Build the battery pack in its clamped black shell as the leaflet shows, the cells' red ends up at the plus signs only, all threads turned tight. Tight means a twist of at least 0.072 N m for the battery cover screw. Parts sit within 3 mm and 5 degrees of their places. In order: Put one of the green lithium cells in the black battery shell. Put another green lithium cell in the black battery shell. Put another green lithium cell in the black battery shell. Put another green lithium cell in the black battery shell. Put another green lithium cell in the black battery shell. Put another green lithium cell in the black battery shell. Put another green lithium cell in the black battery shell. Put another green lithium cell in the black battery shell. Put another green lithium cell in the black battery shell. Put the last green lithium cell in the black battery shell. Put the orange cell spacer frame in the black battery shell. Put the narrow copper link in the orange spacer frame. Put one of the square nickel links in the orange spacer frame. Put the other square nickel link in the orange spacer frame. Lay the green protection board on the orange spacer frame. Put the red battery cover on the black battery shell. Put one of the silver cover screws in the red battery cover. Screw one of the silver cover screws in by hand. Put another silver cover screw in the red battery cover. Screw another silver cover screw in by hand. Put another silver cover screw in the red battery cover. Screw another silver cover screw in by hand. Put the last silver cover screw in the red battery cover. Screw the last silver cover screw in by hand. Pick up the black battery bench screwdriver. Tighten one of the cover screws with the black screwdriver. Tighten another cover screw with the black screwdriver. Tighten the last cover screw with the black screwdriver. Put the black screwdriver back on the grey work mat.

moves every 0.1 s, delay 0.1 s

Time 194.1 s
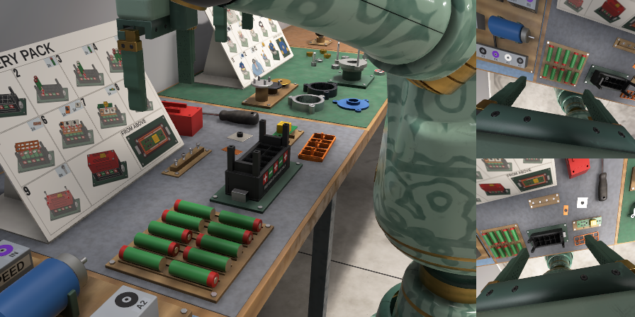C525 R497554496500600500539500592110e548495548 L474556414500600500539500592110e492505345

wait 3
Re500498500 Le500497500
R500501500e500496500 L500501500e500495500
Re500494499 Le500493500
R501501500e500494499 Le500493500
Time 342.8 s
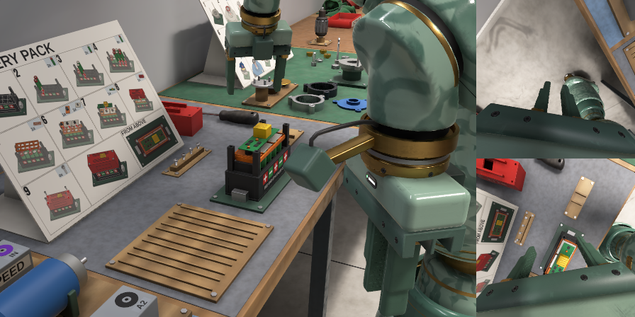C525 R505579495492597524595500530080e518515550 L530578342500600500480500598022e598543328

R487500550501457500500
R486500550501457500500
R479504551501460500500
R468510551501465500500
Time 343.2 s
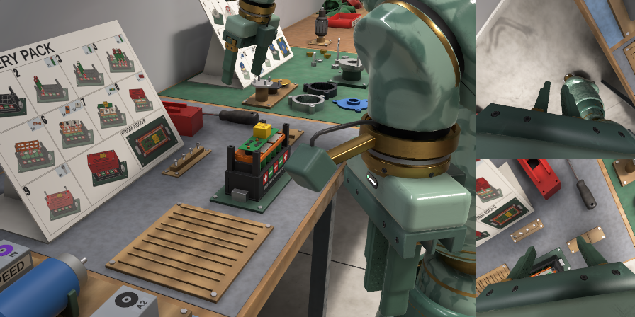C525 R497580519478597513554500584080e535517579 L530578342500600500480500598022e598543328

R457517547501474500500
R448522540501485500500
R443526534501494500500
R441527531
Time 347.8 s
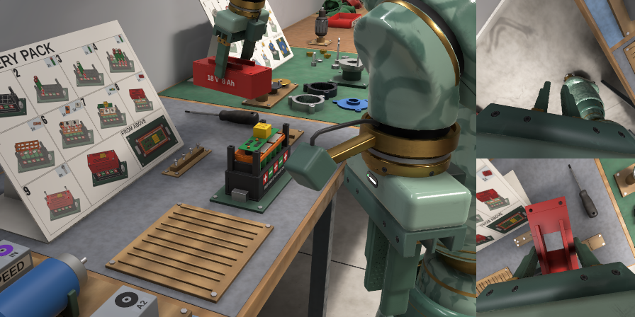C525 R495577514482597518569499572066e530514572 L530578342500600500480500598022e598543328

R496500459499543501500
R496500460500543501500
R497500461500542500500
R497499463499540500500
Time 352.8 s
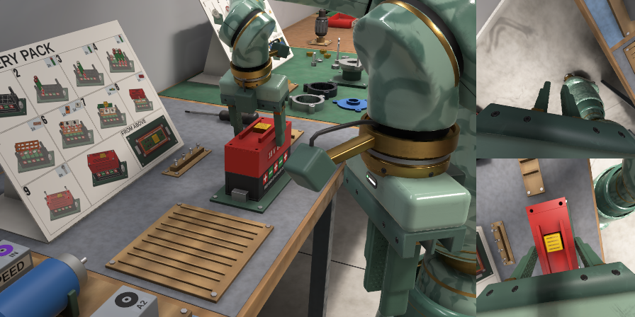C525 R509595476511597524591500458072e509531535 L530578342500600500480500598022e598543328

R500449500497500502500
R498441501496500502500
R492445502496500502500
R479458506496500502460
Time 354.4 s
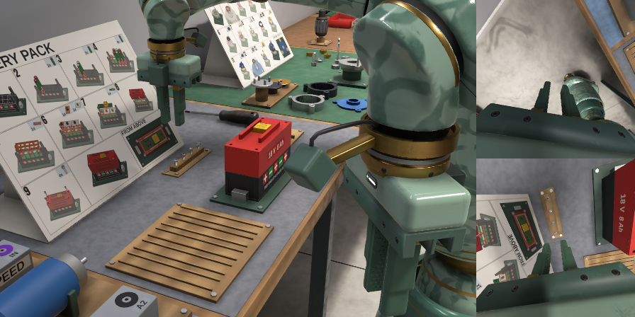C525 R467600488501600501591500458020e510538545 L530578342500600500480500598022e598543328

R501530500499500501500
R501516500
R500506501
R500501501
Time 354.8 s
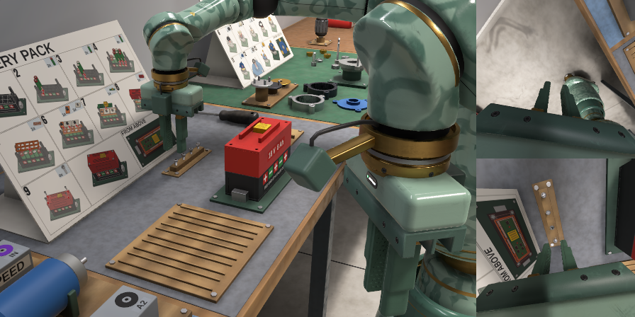C525 R467608488500600500591500458020e510543546 L530578341500600500480500598022e598542328

hold
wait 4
R501505500
R501510500
R501512500
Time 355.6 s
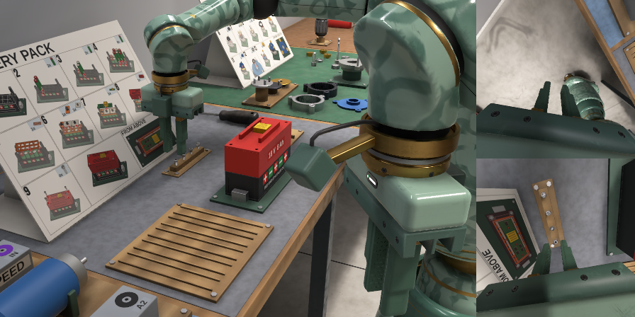C525 R467610488500600500591500458020e510543546 L530578341500600500480500598022e598542328

R500511500
R501507500
R501503500
hold
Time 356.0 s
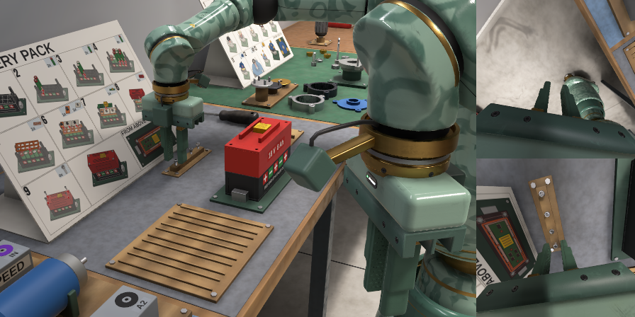C525 R467614488500600500591500458020e510546545 L530578342500600500480500598022e598543328

hold
R500499500500500500480
hold
hold
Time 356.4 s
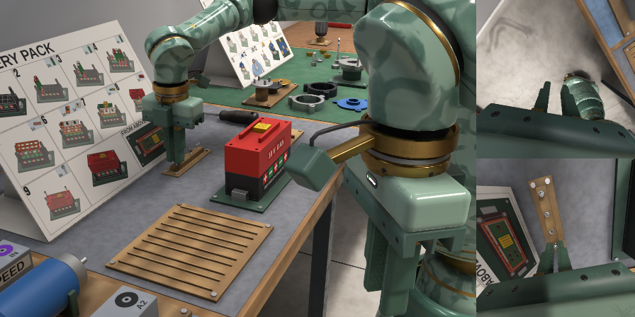C525 R467614488500600500591500458008e510546545 L530578342500600500480500598022e598542328

hold
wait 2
R501489500
R501477500500498500500
R500462500500492500500
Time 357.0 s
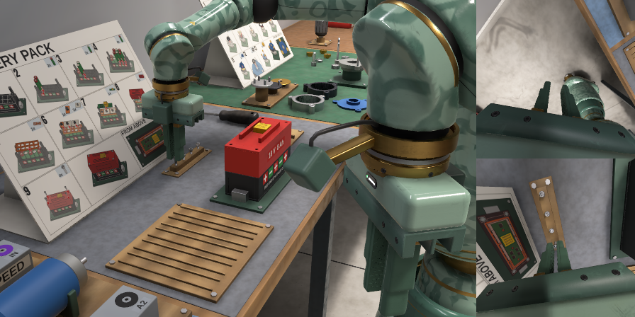C525 R467609488500600500591500459008e510543546 L530578342500600500480500598022e598542328

R500452500500483500500
R501448500500469500500
R502450500500456500500
R508456501500449500500
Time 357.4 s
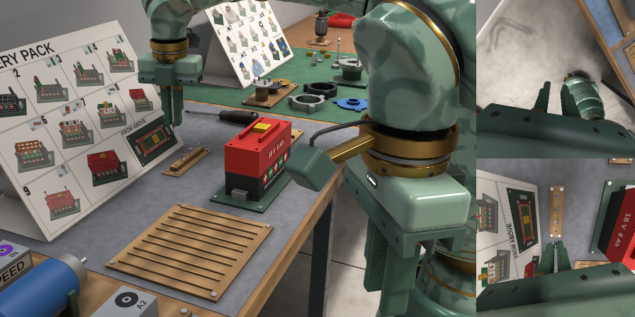C525 R467592488499600500600501490008e511534546 L530578341500600500480500598022e598542328

R517464502500447500500
R530476505500446499500
R540487506500445499500
R547495507500445500500
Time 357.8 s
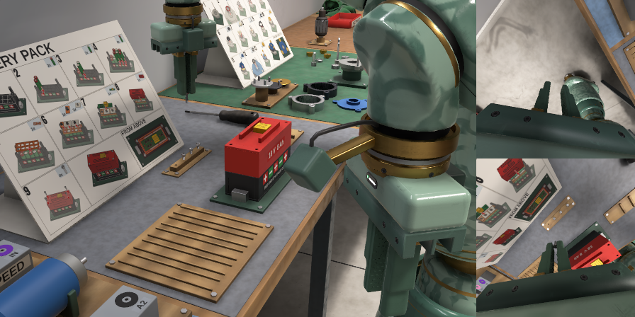C525 R479578489499600500571501570008e516521552 L530578341500600500480500598022e598542328

R552498507501446500500
R554500508501446499500
R552500508501447499500
R545503507500452499500
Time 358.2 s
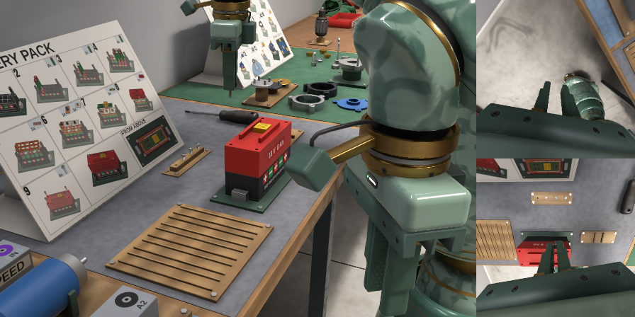C525 R498578492499600500510500599008e520519560 L530578341500600500480500598022e598542328

R536506505500458499500
R522514503500464499500
R510520501500470499500
R503520500500480500500
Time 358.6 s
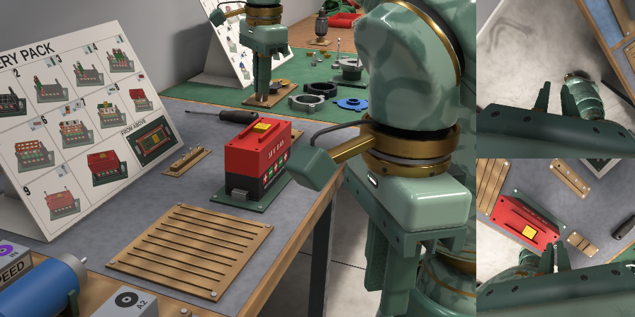C525 R510583494500600500449500586008e523520566 L530578342500600500480500598022e598542328

R501514500500490500500
R501507500500496500500
hold
hold
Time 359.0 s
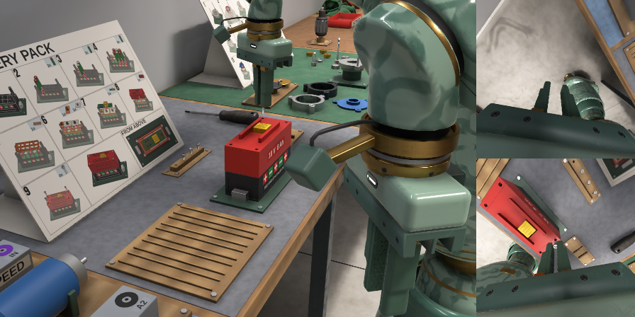C525 R511587494500600500441500581008e522522565 L530578342500600500480500598022e598542328

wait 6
R501502500
R501504500
R501504500
R500503500
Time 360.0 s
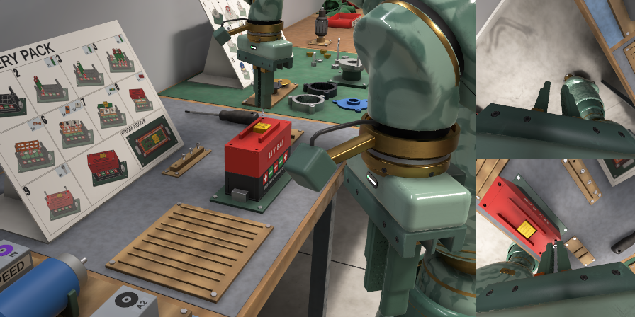C525 R511588494500600500441500581008e522522565 L530578342500600500480500598022e598542328

R500503500
R501503500
R501504500
R501504500
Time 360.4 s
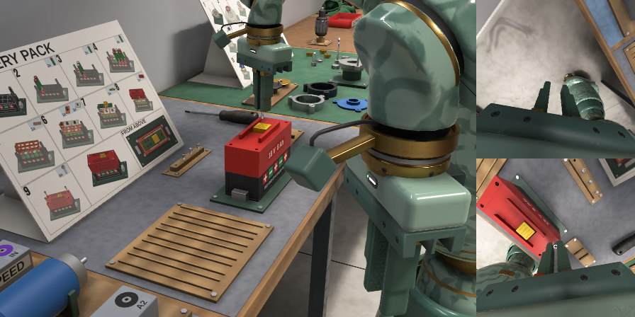C525 R511590494500600500441500581008e522523565 L530578342500600500480500598022e598542328

hold
hold
hold
R500501500
R500503500
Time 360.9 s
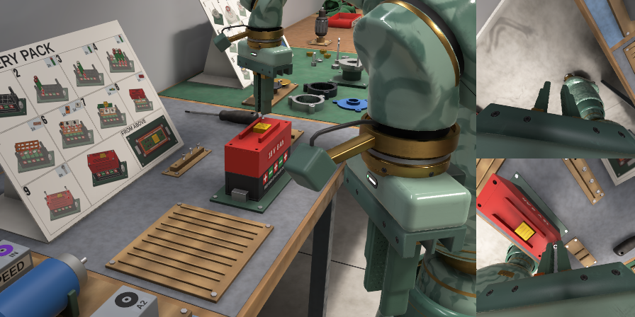C525 R511591494500600500441500581008e521524565 L530578342500600500480500598022e598542328

R500505500
R500505500500504500500
R501503500500525500500
R501501500500548500500
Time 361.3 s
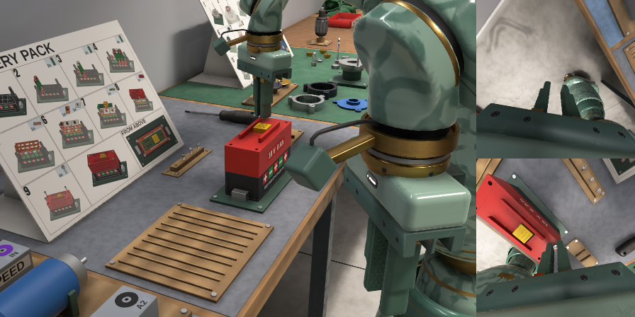C525 R511593494500600500453500588008e521525565 L530578342500600500480500598022e598542328

R501500500500559500500
R501500500500561500500
R501500500500562500500
R501501500500562500500
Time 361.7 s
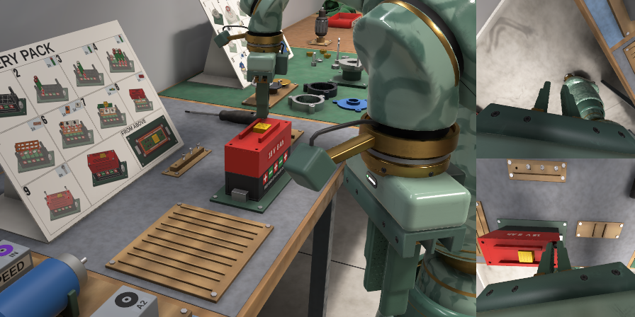C525 R511593494500600500538500593008e520529566 L530578342500600500480500598022e598542328

R501500500500562500500
R501500500500562500500
R501500500499562500500
R501500499499562500500
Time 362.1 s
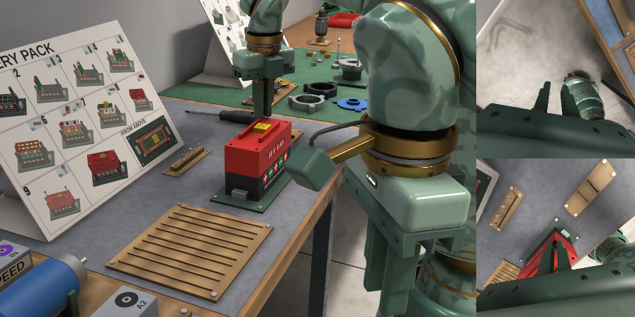C525 R511593494500600501592500539008e519532566 L530578342500600500480500598022e598542328

R501500499500562500500
R501500499500561500500
R501500499500561500500
R501500500500562500500
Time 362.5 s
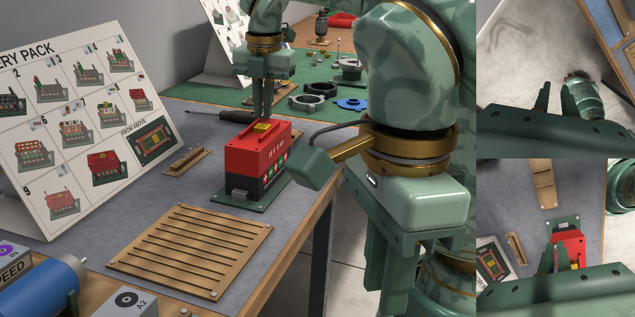C525 R511593494500600500588500452008e519536566 L530578342500600500480500598022e598542328

R500500500500562500500
R500500500500562500500
R500500500500562501500
R500500500500562501500
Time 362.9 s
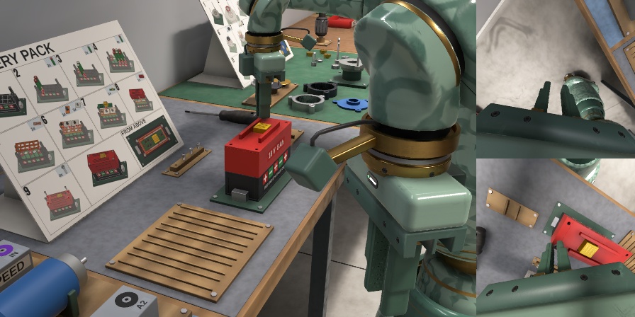C525 R511593494500600500517500401008e518542566 L530578341500600500480500598022e598542328

R500500500500562500500
R500500500500562500500e499519497
R500500500500561500500
R500500500500561500500
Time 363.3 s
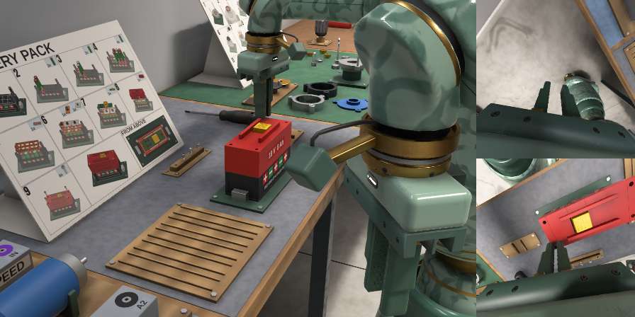C525 R511593494500600500426500433008e518550565 L530578341500600500480500598022e598542328

R501500500500562500500
R501500500500562500500
R501500500500561500500
R501500500500557500510
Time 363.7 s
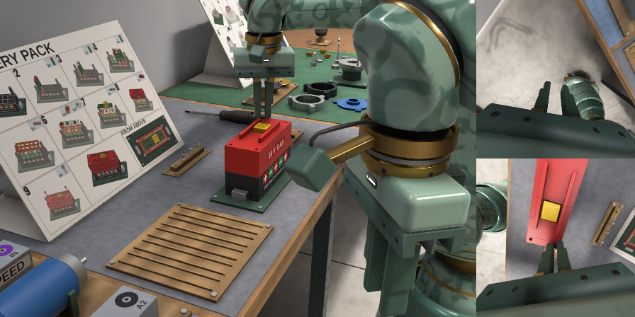C525 R510593494500600500401500516008e518557564 L530578341500600500480500598022e598542328

R501500500500537500507
R501500500500510500500
R500500500500477500500
R500500500500452500500
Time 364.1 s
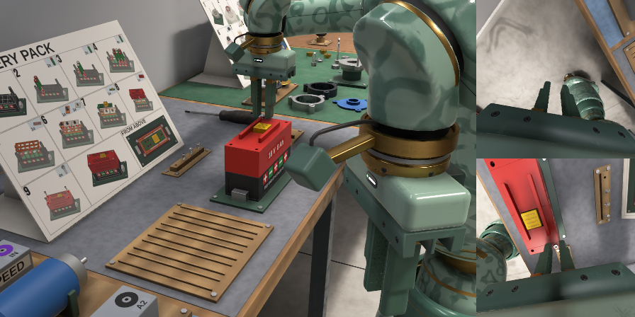C525 R510593494500600500409500542015e518559563 L530578342500600500480500598022e598542328

R500500500500441500500
R501500500500438500500
R501500500500438500500
R500500500500438500500
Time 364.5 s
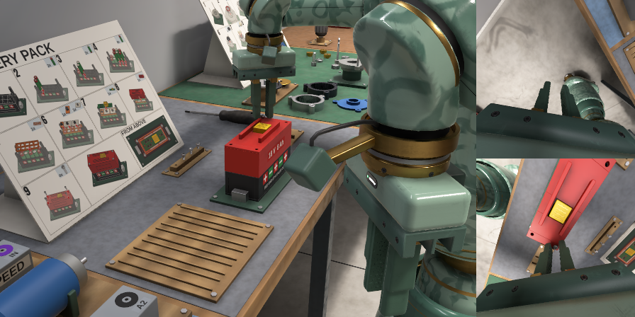C525 R511593494500600500409500460015e518553565 L530578342500600500480500598022e598542328

R500500500500439499500
R500500500500439499500
R501499501500438500500
R501499501499438500500
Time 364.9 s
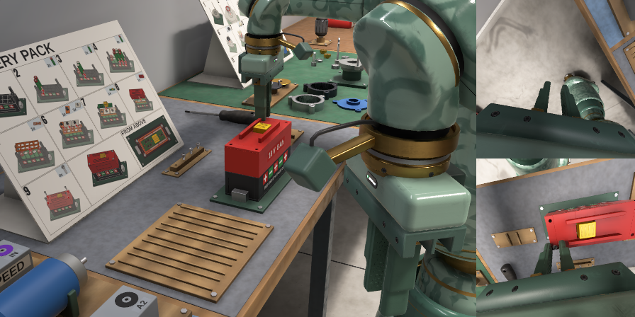C525 R510593494500600501485501401015e518544566 L530578341500600500480500598022e598542328

R500499500499439500500
R500500500500439500500
R500499500500438500500
R501499500500438500500
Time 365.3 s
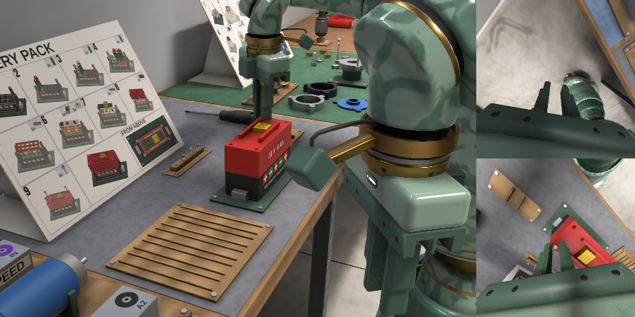C525 R511593494500600500568500427015e518539566 L530578341500600500480500598022e598542328

R500499500500438500500
R500500501500438500500
R500500500500439500500
R501499500500439500500
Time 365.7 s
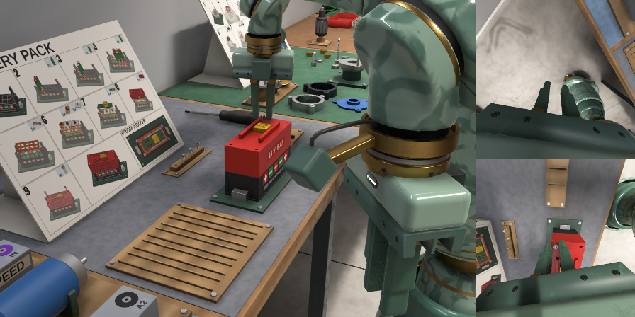C525 R510594494500600500600500507015e519533566 L530578342500600500480500598022e598542328

R501499500500438500500
R500499500500438499500
R500500500500438499500
R500500500500438500500
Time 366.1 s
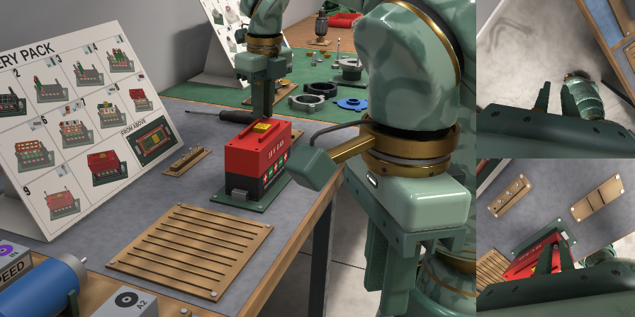C525 R510593494500600500565500576015e520530566 L530578342500600500480500598022e598542328

R501499501500438500500
R501499500500438500500
R500499500500438500500
R501500500500443500500
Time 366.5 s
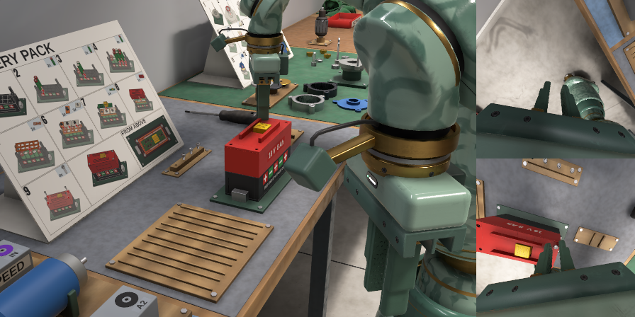C525 R511594494500600500470500596015e521525565 L530578342500600500480500598022e598542328

R500499500500463500500
hold
hold
hold
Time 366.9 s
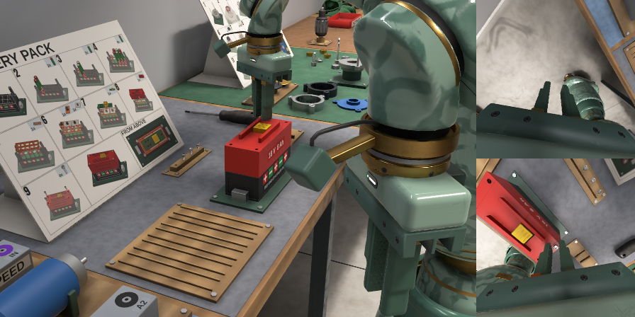C525 R510593494500600500441500581015e521524565 L530578342500600500480500598022e598542328

R501500500500500500485
hold
hold
hold
R501499500500514500500
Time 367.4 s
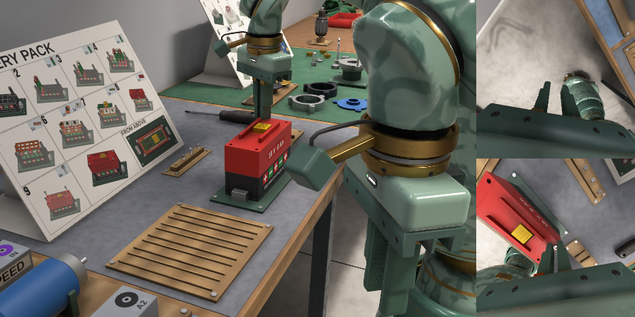C525 R511594494500600500441500581008e521524565 L530578342500600500480500598022e598542328

R501499500500537500500
R501500500500555500500
R501500500500561500500
R501500500500562500500
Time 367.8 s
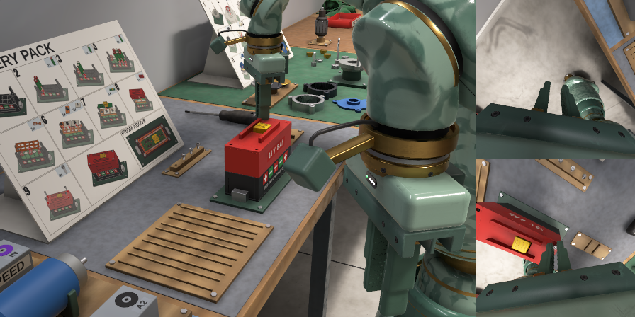C525 R510594494500600500494499600008e520527565 L530578342500600500480500598022e598542328

R501500500499562500500
R501500499499561500500
R501500499500561500500
R501500499500562500500
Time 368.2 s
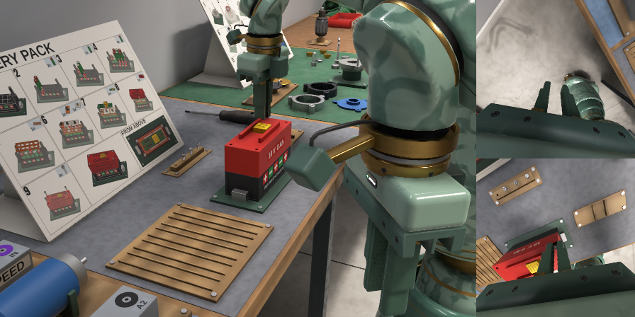C525 R510594494500600500566500575008e520530566 L530578342500600500480500598022e598542328

R501500499500562500500
R501500499499562500500
R500499499499562501500
R500499499500562500500
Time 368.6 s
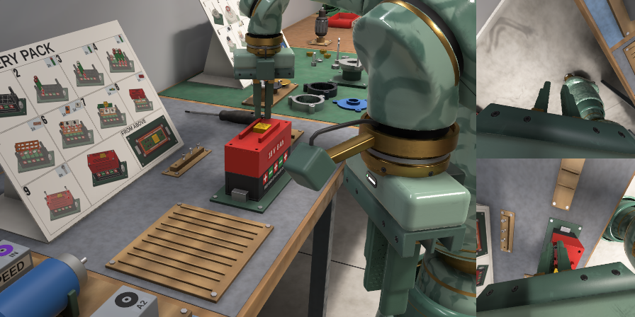C525 R511594494500600500600500495008e519534566 L530578342500600500480500598022e598542328

R500499499500562500500
R500499499500562501500
R500499499500562501500
R500499499500561501500
